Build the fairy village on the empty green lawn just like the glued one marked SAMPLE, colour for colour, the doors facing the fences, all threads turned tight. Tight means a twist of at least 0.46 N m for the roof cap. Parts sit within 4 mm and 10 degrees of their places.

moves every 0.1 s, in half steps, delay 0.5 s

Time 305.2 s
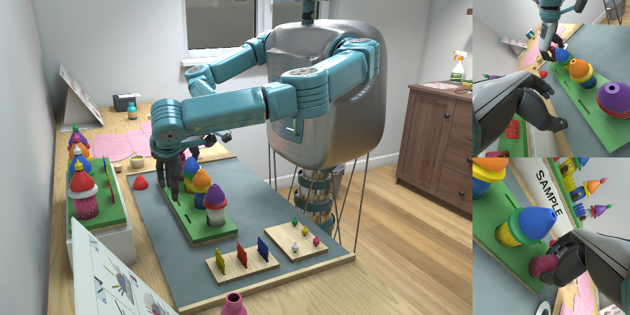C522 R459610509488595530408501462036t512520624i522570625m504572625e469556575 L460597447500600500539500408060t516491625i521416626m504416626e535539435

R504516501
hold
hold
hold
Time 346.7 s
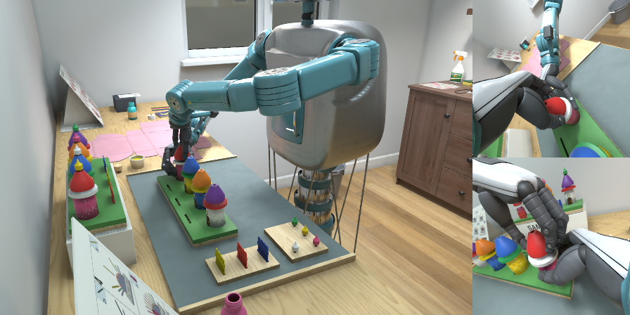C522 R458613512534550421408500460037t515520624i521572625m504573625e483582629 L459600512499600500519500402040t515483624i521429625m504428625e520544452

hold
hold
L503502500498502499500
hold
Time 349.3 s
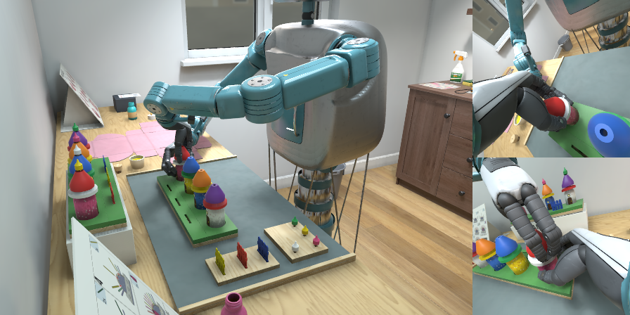C522 R458613512534549420408499460037t516521624i521573625m505573625e483582629 L460601511500600500498500400048t516488624i522426625m504425625e520547453

L500500503502424501500
L499500502500420503500
Rt500532490i500480495 L496500502500408503500
L494500500500394503500
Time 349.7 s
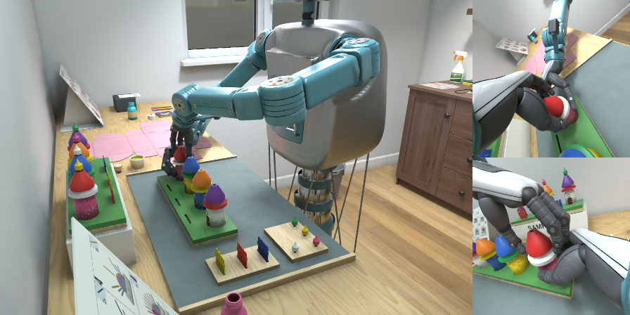C522 R458613512534549420408499460037t516521624i521573625m505573625e483582629 L459601511498600500560501420058t515491624i522417625m504417625e526543444

L494500500499388504500
L497500500499386504500e452532585
L497500500500386503500
L497500500499386502500e453520605
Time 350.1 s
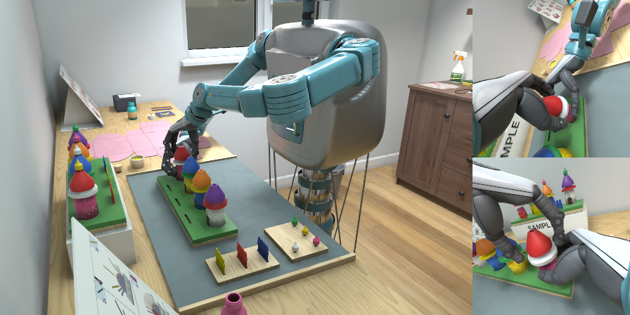C522 R458613511534549420408499460037t516521624i521573625m505573625e483582629 L460602512497600499590502456058t515490625i522417625m504417625e527544444

L500502500497386500500e453492605
L500502500497390500500e456464599
L498500499497408500500e464450582
L498498499499430502500e475454563
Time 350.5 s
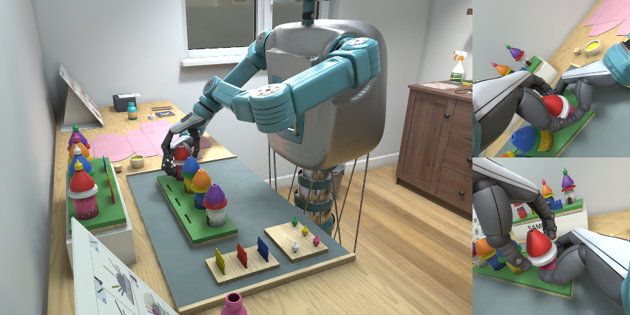C522 R458614512534549420408499460037t516521624i522572625m505573625e483582629 L459601512496600497591505541058t515490625i522417625m504417625e517553461

L498498499500460500500
L500500500500484500500
hold
hold
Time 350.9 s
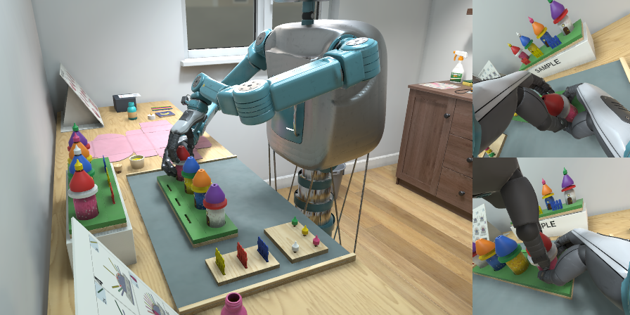C522 R458614512534549420408500460037t516521624i522573625m505573625e483582629 L459601512498600494535506593058t515490625i522417625m504417625e508548480

hold
L497500497t500493500i499506500m500506500
L497500495t500488500i499512500m500511500
Lt500487500i500512500m500512500
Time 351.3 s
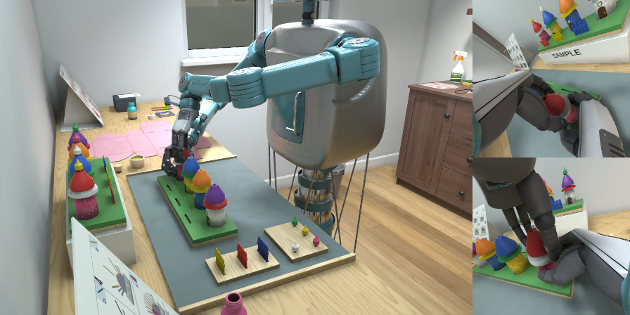C522 R458614512534549420408500460037t516521624i522573625m505573625e483582629 L459601512499600493511507599058t515490625i522417625m504417625e507545485

Lt500489500i500498500m500512500
L499502502t500496499i500503499m500502499
Lt501483496i499512497m500505497
Lt502472492i499521496m500510496
Lt502469490i499522495m500512496
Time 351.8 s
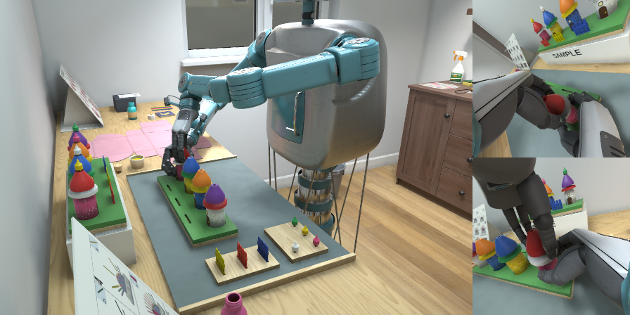C522 R458614512534549420408500460037t516521624i522572625m505573625e483582629 L458601511499600493511507599044t516482625i521424625m504424626e507545485

Lt502469490i499523494m501514496
L500500500500504500500i499523494
L500500500500524500500
L500500500501548498500e504482459
L500500500501576498500
L500500500501596498500
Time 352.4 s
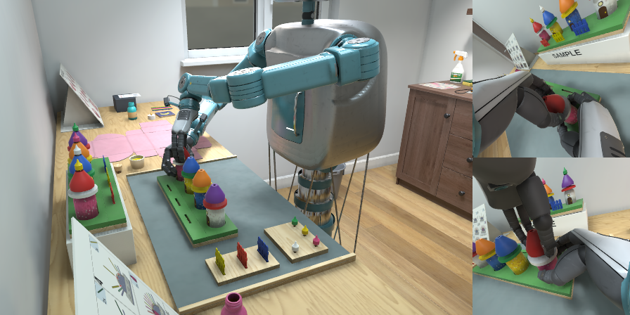C522 R458614512534549420408500460037t516521624i522573625m505573625e483582629 L458601511499600493511507599039t516479624i521425625m503425625e507545484

L502502501500604500500e527466410
L502502501501606498500
L502500501501606498500
L500502500501606498500e547474414
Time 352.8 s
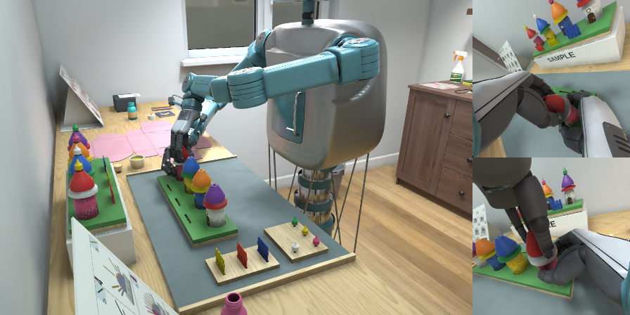C522 R458614512534549420408499460037t516521624i522573625m505573625e483582629 L458601511498600494534506594039t516479624i521425625m504425625e508542476

L502502501501608498500
L502502501503604497500e542468441
L502502501503590497500
L502502501503576500500e512454489
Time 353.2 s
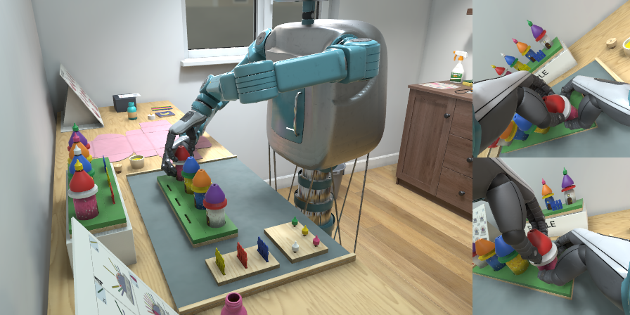C522 R458614512534549420408499460037t516521624i522572625m505573625e483582629 L458601511495600496589506546039t516480624i521425625m504425625e515536458

L502502501503568500500
L500502500501558498500
L497502500501550498500e495494506
L497502500500546500500e503544490
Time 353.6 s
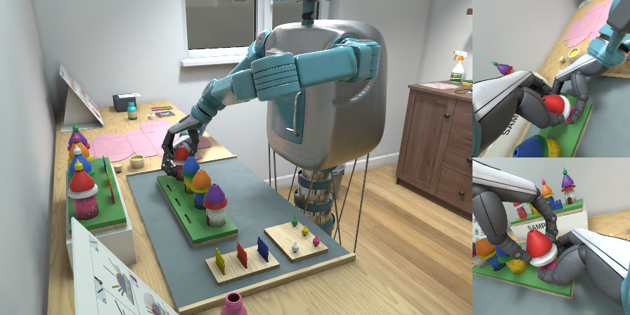C522 R458614512534549420408500460037t516521624i522572625m505573625e483582629 L459601511495600500596504474039t515480624i521426625m504425625e523530446

L500500500500546500500e509574484
L500500500501548498500e506582492
L499502502500562497500t504467490i499520495m500512497e497588513
L500502500498580499500
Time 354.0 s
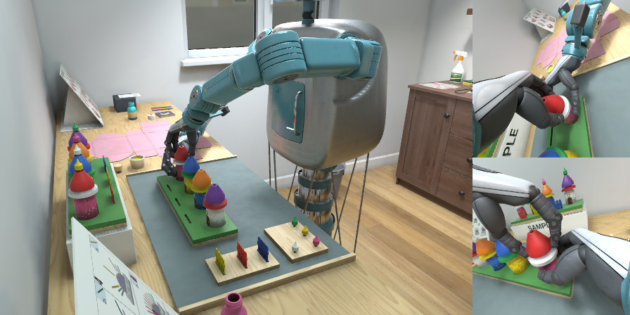C522 R458614512534549420408499460037t516521624i522572625m505573625e483582629 L459601511496600503575505434039t514480624i521426625m504426625e523522447

L500502500501594498500
L500502500501604498500
L499502502501596498500
L500502503498578499500
